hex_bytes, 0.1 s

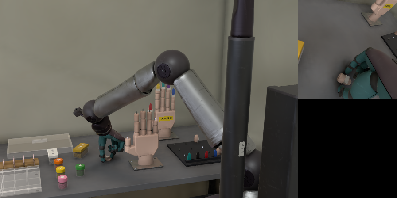R -147 601 1367, -11 99 2, 59 5 81, 16, tips 15 25 124, 15 68 125, 7 44 74, -10 40 66, -22 39 59. Camera 616, 0 27 96, 100 -1 0

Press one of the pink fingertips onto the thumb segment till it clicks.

7FD802800800800800E2580081F8007FF7F3807800800800800800800800800800
